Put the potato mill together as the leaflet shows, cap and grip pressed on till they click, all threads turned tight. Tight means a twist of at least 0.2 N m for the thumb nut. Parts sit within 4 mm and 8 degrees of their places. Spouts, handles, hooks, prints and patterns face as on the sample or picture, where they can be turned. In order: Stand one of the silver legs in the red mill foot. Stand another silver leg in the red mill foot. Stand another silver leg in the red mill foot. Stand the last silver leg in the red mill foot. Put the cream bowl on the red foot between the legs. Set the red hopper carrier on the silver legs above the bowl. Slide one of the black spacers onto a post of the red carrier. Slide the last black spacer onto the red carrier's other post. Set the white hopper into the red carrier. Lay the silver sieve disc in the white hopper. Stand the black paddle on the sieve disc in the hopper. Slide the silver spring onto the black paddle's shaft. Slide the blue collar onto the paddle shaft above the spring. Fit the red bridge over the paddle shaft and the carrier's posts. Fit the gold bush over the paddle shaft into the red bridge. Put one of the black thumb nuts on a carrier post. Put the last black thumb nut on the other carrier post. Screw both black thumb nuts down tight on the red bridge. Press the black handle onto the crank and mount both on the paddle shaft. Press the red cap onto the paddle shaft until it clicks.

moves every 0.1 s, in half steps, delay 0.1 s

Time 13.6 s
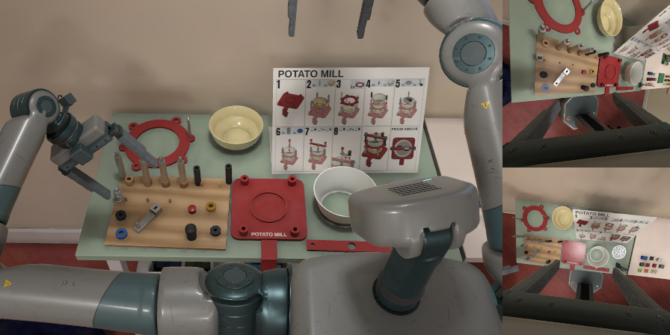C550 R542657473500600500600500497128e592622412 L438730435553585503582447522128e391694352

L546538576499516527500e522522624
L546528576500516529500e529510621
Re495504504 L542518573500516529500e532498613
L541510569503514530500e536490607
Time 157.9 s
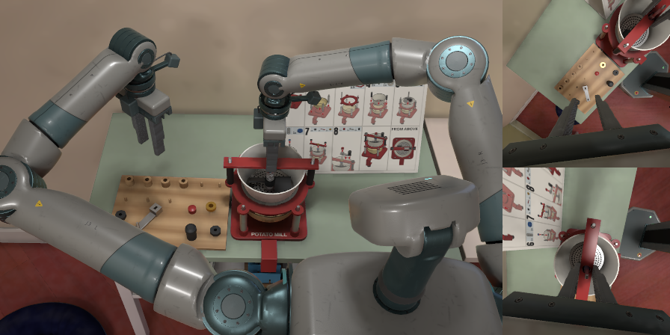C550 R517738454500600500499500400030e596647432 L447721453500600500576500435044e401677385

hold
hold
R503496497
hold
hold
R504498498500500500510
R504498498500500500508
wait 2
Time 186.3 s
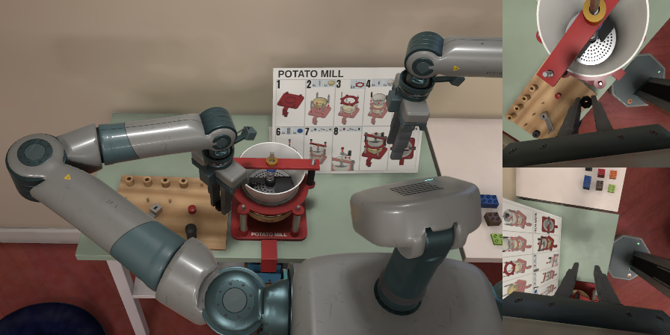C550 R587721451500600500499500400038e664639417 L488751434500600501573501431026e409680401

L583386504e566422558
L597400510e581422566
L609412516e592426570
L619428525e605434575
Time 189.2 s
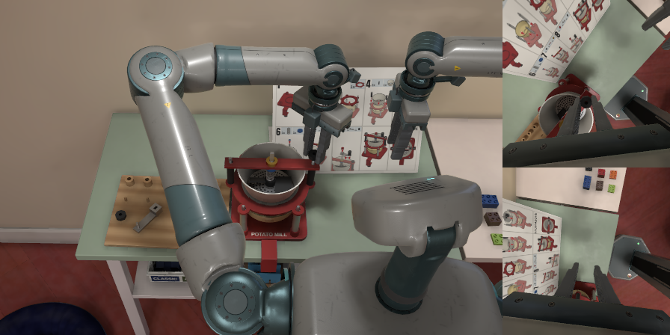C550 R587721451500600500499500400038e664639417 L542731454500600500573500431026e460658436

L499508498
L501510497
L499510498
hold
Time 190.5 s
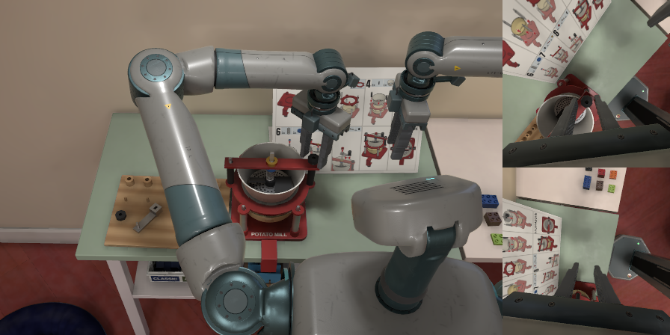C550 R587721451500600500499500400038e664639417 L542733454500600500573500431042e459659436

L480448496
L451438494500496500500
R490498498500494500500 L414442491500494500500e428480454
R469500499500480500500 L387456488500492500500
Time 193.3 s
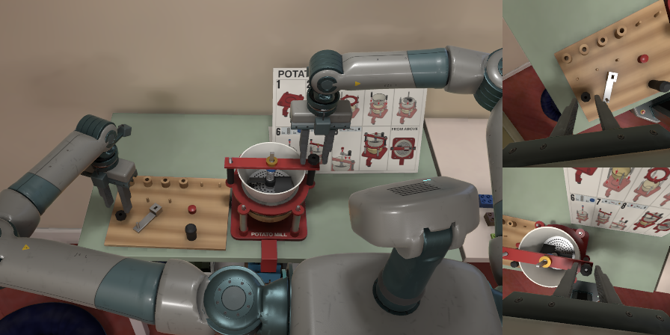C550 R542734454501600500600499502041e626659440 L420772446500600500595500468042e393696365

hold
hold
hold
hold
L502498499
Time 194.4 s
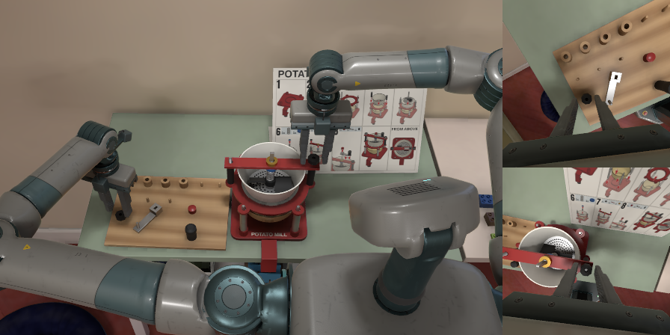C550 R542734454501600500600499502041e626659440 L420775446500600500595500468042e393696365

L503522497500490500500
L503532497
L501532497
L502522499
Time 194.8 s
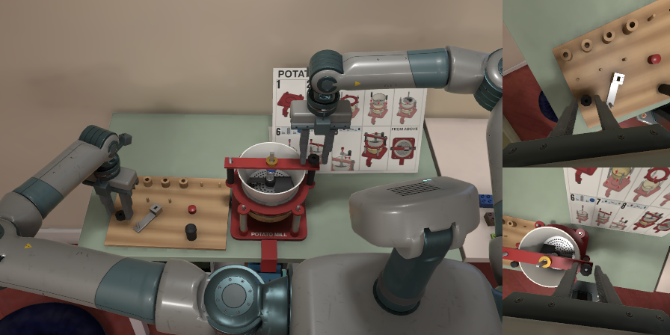C550 R542734454501600500600499502041e626659440 L420779446500600500596500472042e393697366

hold
hold
L501498497500500500473
hold
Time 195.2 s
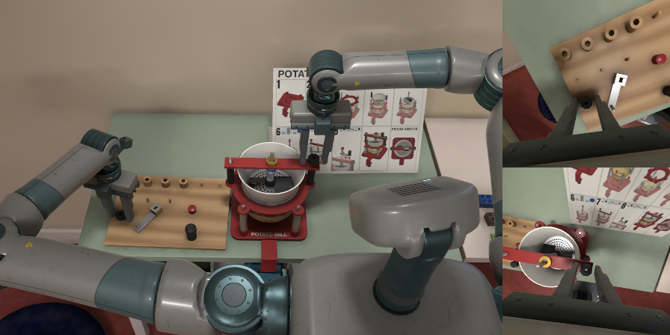C550 R542734454501600500600499502041e626659440 L420782446500600500596500472039e393697366

hold
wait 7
L505478498
L513458499
L532430503500498500500e505482511
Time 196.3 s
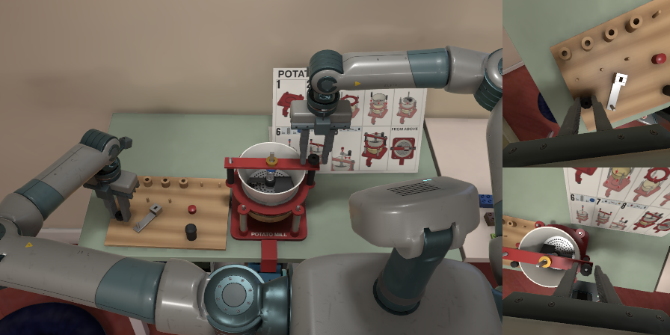C550 R542734454501600500600499502041e626659440 L420781445500600500596500472026e393697366

L554414504500496500500e506476522
L576404507500494500500e510470535
L588404510500490500500
L597406510500488500500
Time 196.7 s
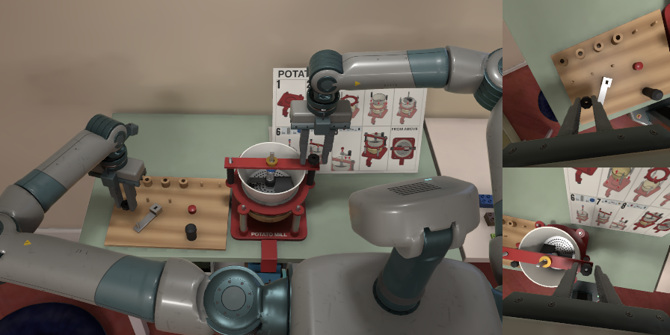C550 R542734454501600500600499502041e626659440 L427769446500600501597500474026e393694368

L600410511500488500500
L604412512499486498500
L606414511499486498500
L609416512499484498500e533448573
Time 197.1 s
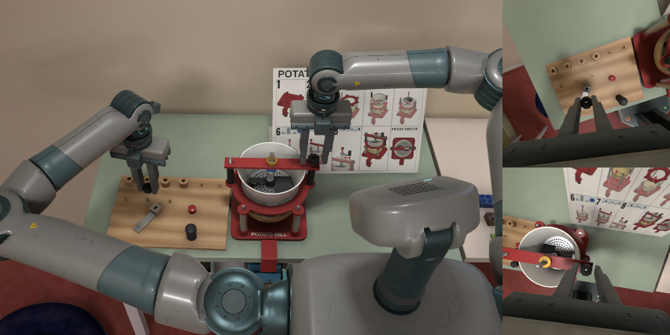C550 R542734454501600500600499502041e625659440 L443754449500600501598500481026e396688377

L609418512500484500500e539444575
L611422511500484500500e547438578
L613426512500484500500
L616430513499484498500
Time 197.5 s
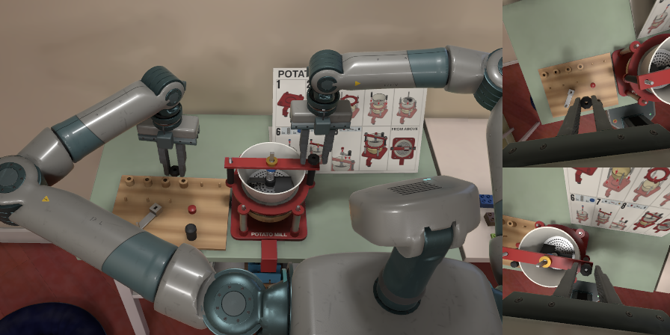C550 R542734454501600500600499502041e625659440 L461740451500600501600500490026e403679389

L618434512499486498500
L616446513499488498500
L608462510500490500500e565452569
L585488507500492500500e551468554
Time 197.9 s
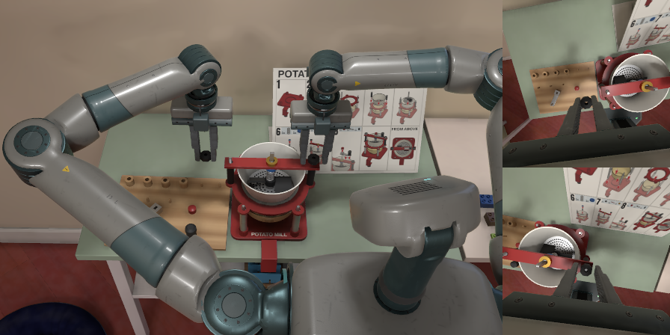C550 R542734454501600500600499502041e625659440 L480729453500600500600500499026e413669402

L557508505
L529516502
hold
hold
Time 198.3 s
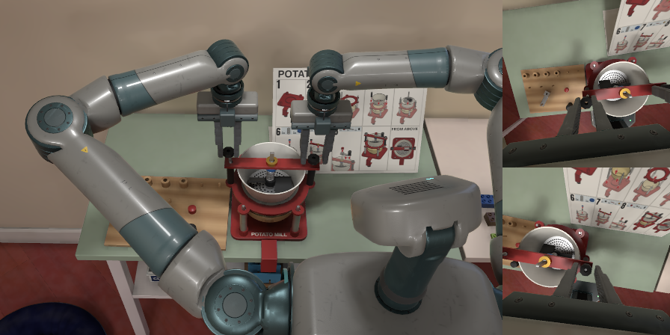C550 R542734454501600500600499502041e625659440 L491729455500600500600500502026e420665410

hold
hold
hold
L502502499
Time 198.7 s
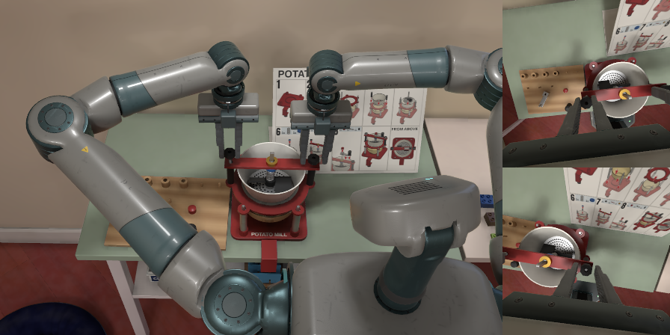C550 R542734454501600500600499502041e625659440 L492730455500600500600500502026e420665410

L502504499
L504508498
L504508498
L504510498
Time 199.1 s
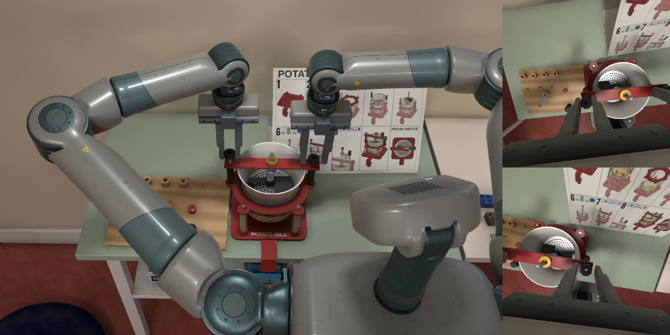C550 R542734454501600500600499502041e625659440 L492731455500600500600500502026e420666410

L502510499
L501510497
L501508497
hold
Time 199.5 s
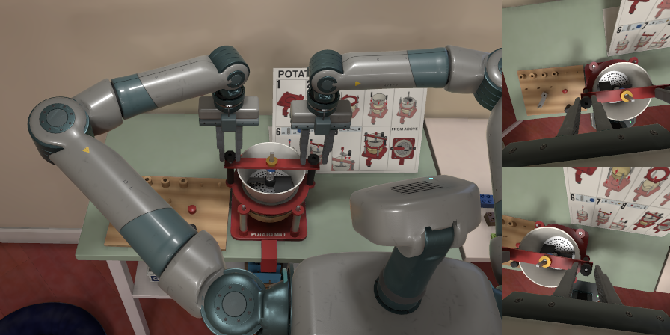C550 R542734454501600500600499502041e625659440 L492733455500600500600500502026e420667411

L503502497
hold
hold
hold
R501498497501500502497 L502498499500500500510
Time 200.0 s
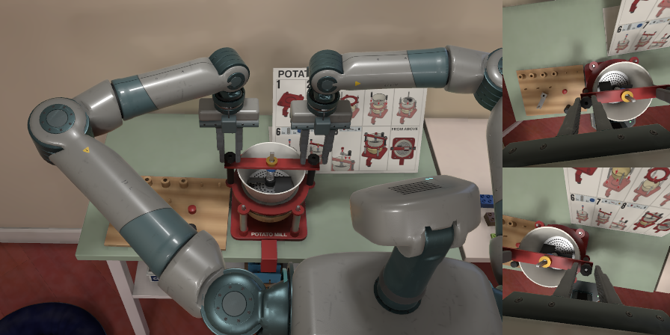C550 R542734454501600500600499502041e625659440 L492734455500600500600500502026e420667411

L502498499500500500508
R504498498500500500497
R504498498
hold
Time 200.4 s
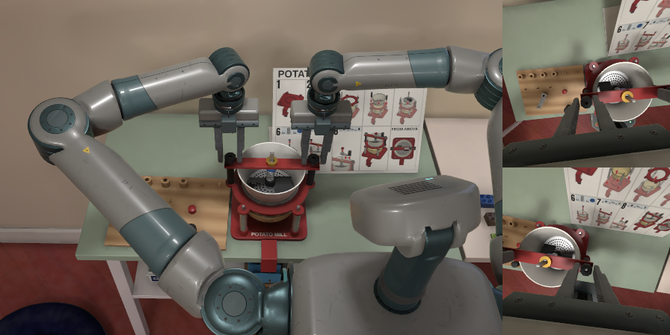C550 R542734454500600500600500502035e626659440 L492734455500600500600500502034e420667411

R501498497 L501498497
R500498496500500500497 L502500495500500500497
R503498497501500502496 L502500495500500500496
R503498497
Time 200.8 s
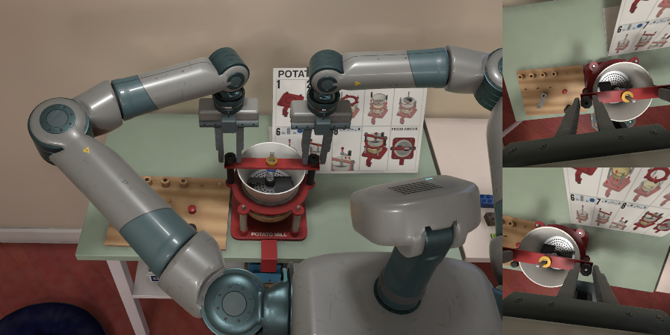C550 R542734454501600500600499502032e625659440 L492734455500600500600500502031e420667411

R504498498500500500497 L501498497500500500497
R501498497
R501498497500500500497 L502498499500500500497
hold
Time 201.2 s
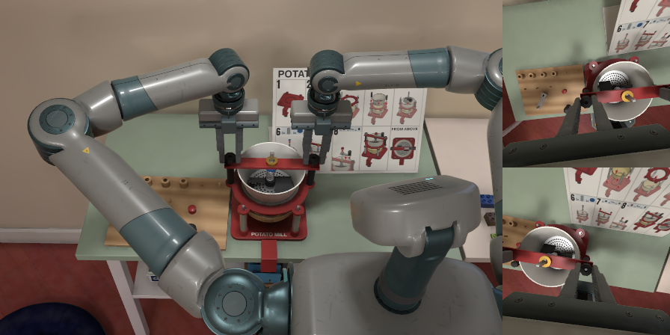C550 R542734454500600500600500502028e626659440 L492734455500600500600500502027e419668411

hold
R503498497500504500500 L501498497501504502496
R503498497500526500500 L501498497500522500509
R504498498500554500496 L501498497500548500500
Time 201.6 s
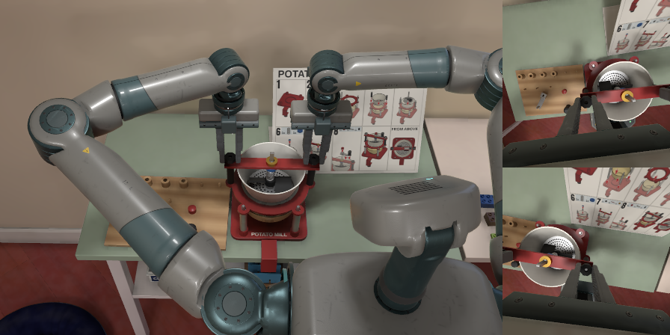C550 R542734454500600500600500502026e626659440 L492734455500600500600500502026e420668411

R504498498500590500509e493476490 L501498497500580500500e500510504
R504498498500616500500 L501498497501604502500
R504498498500634500500 L501498497501618502500
R502498499500640500500e487458482 L501498497500624500500e501516506
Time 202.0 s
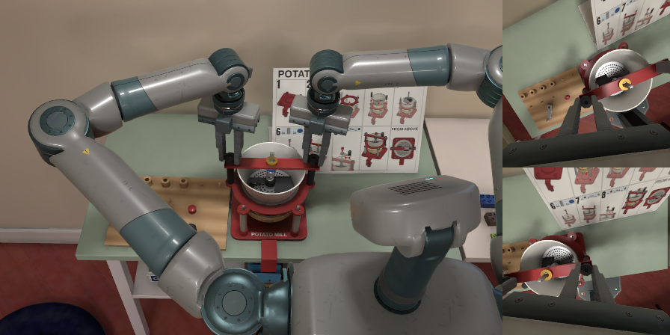C550 R542734454500600500592500460026e625655438 L492734455500600500593500464026e419669411

R502498499500642500500 L501498497500626500500
R502498499502642499500 L501498497500628500500
R502498499502644499500e479452474 L501498497500628500500e501516506
R502498499502644499500 L502498499500628500500
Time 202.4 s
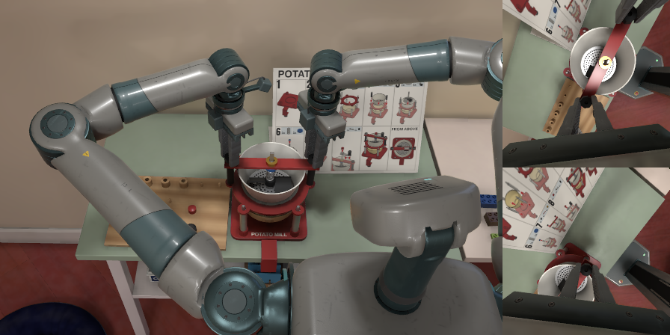C550 R542734454500600500534500406027e623648435 L492734455500600500546500411026e419672412

R504498498500644500500e473448470 L502498499500628500500
R504498498500644500500 L502498499500628500500
R504498498500642500500 L501498497500628500500e500512504
R504498498502642499500 L501498497500626500500
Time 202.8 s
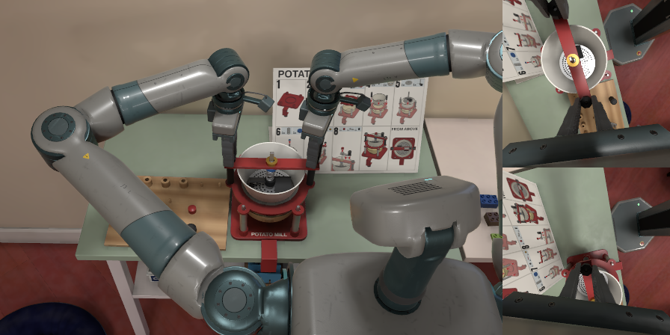C550 R542734454500600500453500412027e619639430 L492734455500600500474500403026e419674413

R502498499502642499500 L501498497500626500500
R502498499501644497500e453450460 L501498497500628500500
R504498498499644498500 L501498497500628500500
R504498498500644500500 L501498497500628500500e500514504
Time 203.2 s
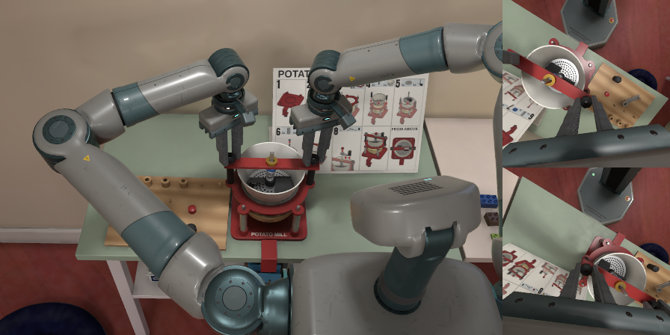C550 R542734454500600500403500474027e614631424 L492734455500600500416500445026e419677413

R504498498502642499500 L501498497500628500500
R504498498501642497500e435458449 L501498497500628500500
R504498498501642497500 L501498497500626500500
R504498498499640498500 L501498497500624500500e499512503
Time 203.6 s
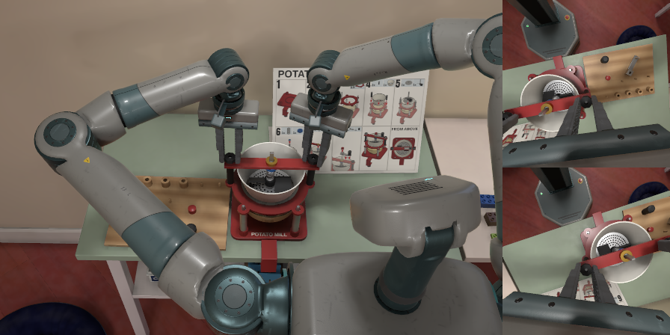C550 R542734454499600500416500554027e605623416 L492734455500600500401500516026e419679414

R504498498500624500500e456484472 L501498497500610500500
R504498498500600500500e484498494 L501498497500590500500
R504498498501564497500e501506506 L501498497500556500500
L501498497501528502500
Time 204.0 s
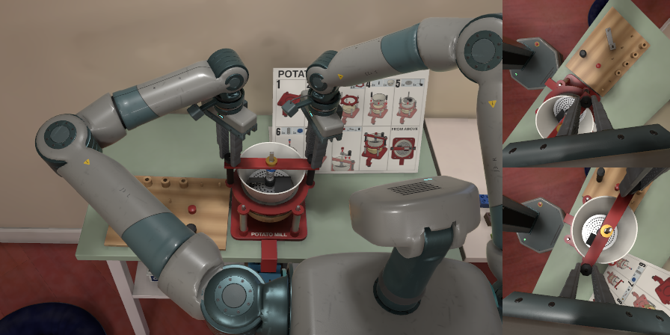C550 R542734454499600500474500596026e597619409 L492734455500600500431500573026e419681414

hold
R504496498500502500500
hold
L501498497500500500500
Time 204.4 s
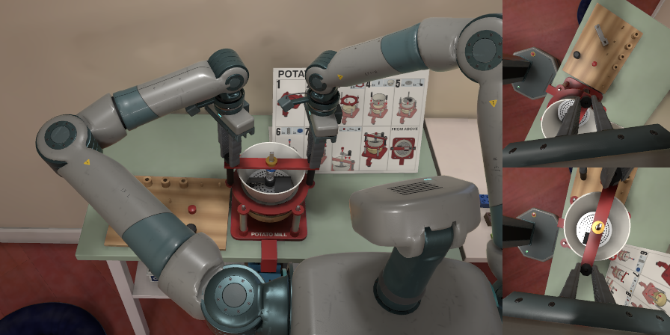C550 R542734454500600500488500599026e598619410 L492734455500600500441500581026e419681414

hold
hold
hold
R504496498500498500510 L501498497500500500510
R504496498500498500508 L501498497500500500508
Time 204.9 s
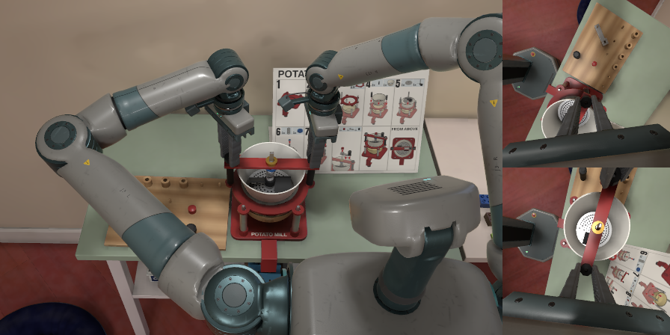C550 R542734454500600500488500599032e598619410 L492734455500600500441500581026e419681414

R501498497
hold
R501500497500488500500e508510514 L504498498501484502500
R501498497500466500500e529522531 L504498498501460502500
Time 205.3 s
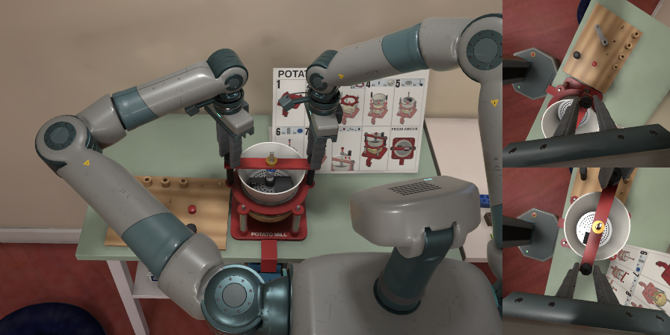C550 R542734454500600500487500599034e598619410 L492734455500600500441500581034e419681414

R503498497500436500500 L504498498500426500500
R504498498500408500500 L502498499500394500500
R502498499500390500500 L502498499500372500500e501486497
R502498499500382500500 L501498497500360500500
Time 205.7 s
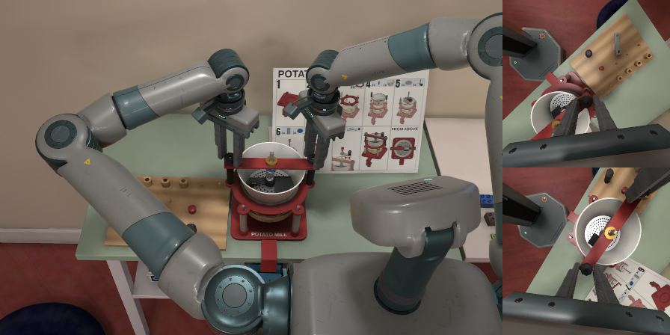C550 R542734454500600500451500587034e604622415 L492734455500600500412500548034e419680414

R501498497500378500500 L501498497500356500500
R503498497501378502500 L503496497500356500500e501486497
R504498498501378502500 L503496497500356500500
R504500498501378502500 L503498497500356500500
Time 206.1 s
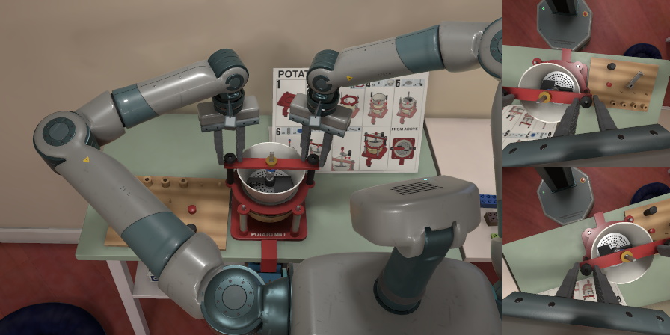C550 R542734454500600500406500535034e612629422 L492734455500600500405500468034e419678414

R501500497500376500500 L501498497500356500500e503484497
R501500497500376500500 L502498499500356500500
R501498497500376500500 L502496499500354500500
R502498499500376500500e523548531 L502498499501354502500e504482498
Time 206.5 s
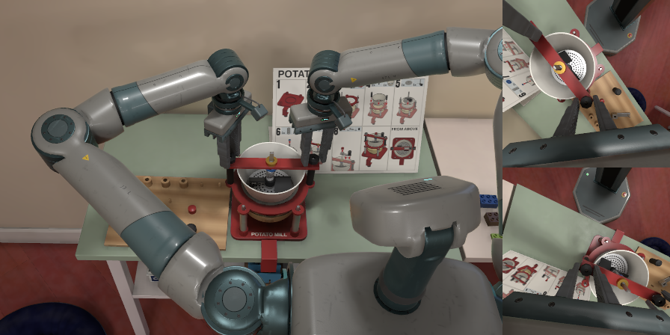C550 R542734454500600500407500464034e618637428 L492734455500600500460500408034e419675413

R504498498500376500500 L501498497500356500500
R504498498500376500500 L503498497500356500500
R501498497500378500500 L501498497500356500500e503482497
R501498497500378500500 L501498497500356500500
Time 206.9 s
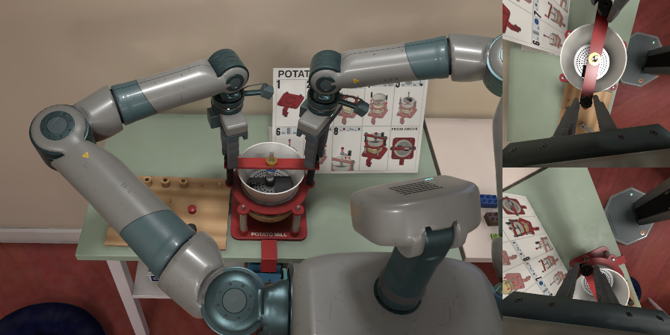C550 R542734454500600500453500412034e622645433 L492734455500600500542500409034e419672412

R501498497500378500500e512542521 L504498498500356500500
R503500497500376500500 L504496498500354500500
R502500499500376500500 L503498497500354500500
R502500499500376500500e507542516 L501496497500354500500e503480497
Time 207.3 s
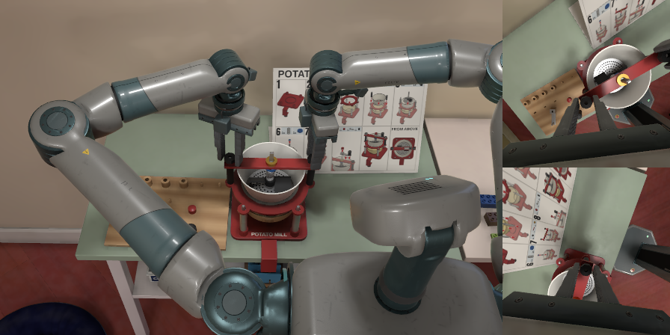C550 R542734454500600500522500403034e624652437 L492734455500600500595500470034e419669411

R502498499500376500500 L501498497500356500500
R503498497500376500500 L502498499500356500500
R503498497500376500500 L502498499500356500500e505480498
R503498497500376500500 L504498498500356500500
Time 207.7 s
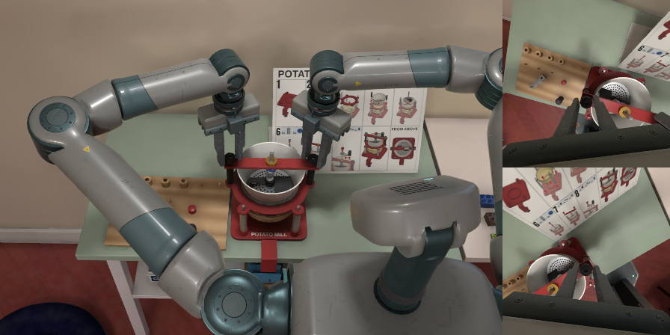C550 R542734454500600500581500441034e626658439 L492735455500600500586500551034e420666410

R501498497500386500500e501530511 L503496497500366500500
R501498497500402500500 L503498497500384500500
R501498497500430500500 L501496497502416499500
R503498497500460500500 L501498497
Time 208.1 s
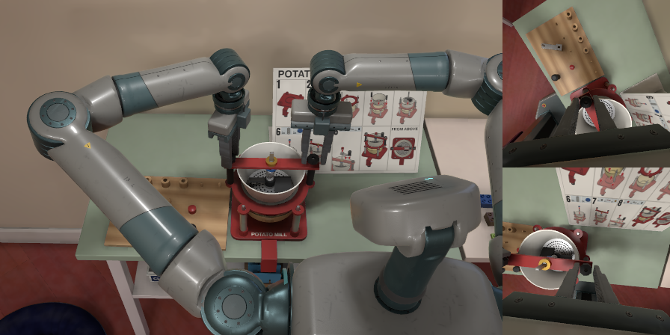C550 R542734454500600500600500501034e626664441 L492734455500600500529500596034e421663410

L501498497500480500500
hold
R502498499500498500497 L502498499500498500497
R502498499500500500496 L502498499500500500496
